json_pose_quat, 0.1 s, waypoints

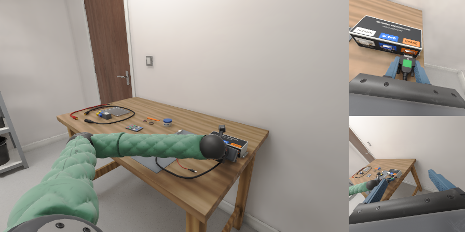R 654 -55 1139, 64 72 -26, 71 -69 -14, 110. L 726 390 853, 83 11 -55, 14 -99 0, 39. Camera 121 72 1278, 62 70 -36, 75 -66 0
{"right": {"position": [0.654, -0.055, 1.139], "rotation": [0.286, -0.746, -0.272, -0.536], "gripper": 0.110}, "left": {"position": [0.726, 0.390, 0.853], "rotation": [0.032, -0.879, -0.061, -0.472], "gripper": 0.039}}

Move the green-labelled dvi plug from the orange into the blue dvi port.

{"right": {"position": [0.654, -0.055, 1.138], "rotation": [0.286, -0.746, -0.271, -0.536]}, "left": {"position": [0.715, 0.417, 0.852], "rotation": [0.038, -0.877, -0.062, -0.476], "gripper": 0.029}}
